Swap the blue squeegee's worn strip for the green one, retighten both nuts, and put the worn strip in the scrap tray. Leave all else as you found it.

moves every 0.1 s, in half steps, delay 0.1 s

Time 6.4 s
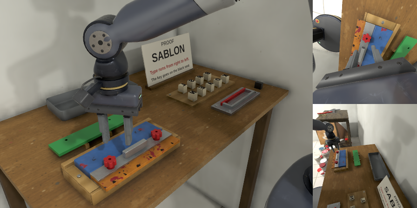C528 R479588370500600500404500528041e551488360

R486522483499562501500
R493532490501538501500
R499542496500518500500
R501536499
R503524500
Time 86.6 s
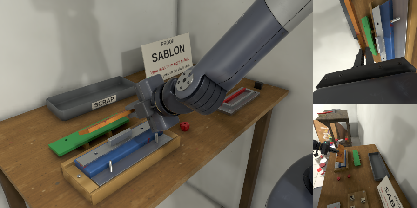C528 R484579392442555560539583461008e568479355

R473490559482502481500
R473494562483502483500
R469496569485500484500
R466496574486500485500
R462500582489502488500
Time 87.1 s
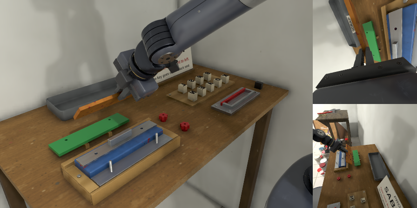C528 R476577410454574548551567446008e565480364

R460504588492502491500
R457506594
R455508595501500501500
R455510595
R457512594504502504500
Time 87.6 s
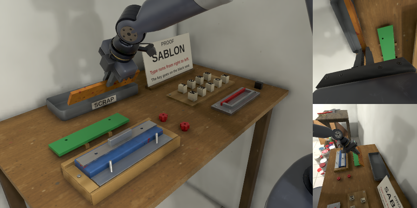C528 R463578434459580543555560441008e553490377

R457512594504502504500
R455512592504502504500
R455510592504502504500
R458510587
R466508571503500503500
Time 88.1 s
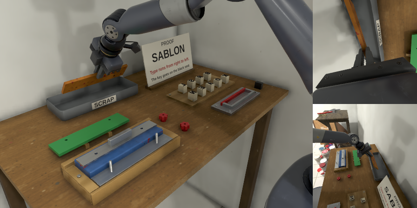C528 R450582460458578546552562442008e541506391

R472510557504502504500
R483518538
R492530521
R497528508
R500524500
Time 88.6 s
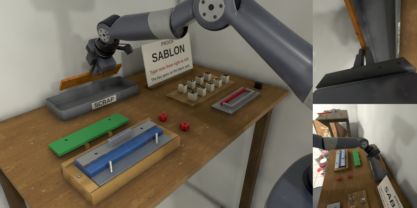C528 R443587474457576548551564443008e535520399

R501510499
hold
hold
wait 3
R503496497
hold
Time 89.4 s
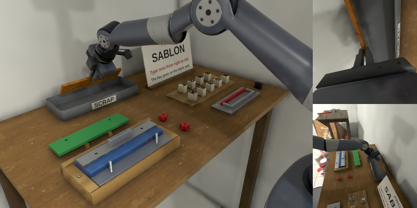C528 R443591474457576548551564443008e534522400

hold
hold
R503518500
R503538500
R503546500
R503538500500500500500
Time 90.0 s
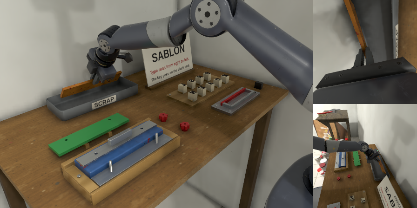C528 R443595474457577548551564443008e534524400

R503532500
R503522500500500500510
R504512499500500500505
R506508494500500500504
R506506494
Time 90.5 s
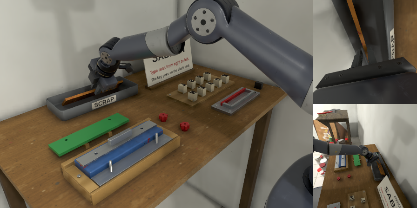C528 R443603474457577548551564443015e532527401

R507506493500500500509
R509508495
R507508493500500500513
R506510494
R504510496
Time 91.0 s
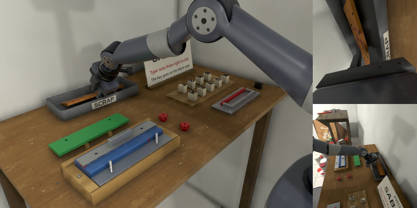C528 R445606472457577548551564443026e533526401

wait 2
R503498500
hold
R504498499
R510494490
R516486485
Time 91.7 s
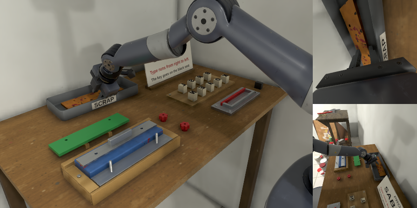C528 R445608472457577548551564443026e532526401

R515466486
R513450488500500500503
R512438481499498499500
R512442469494498494508
R510458446488498487500
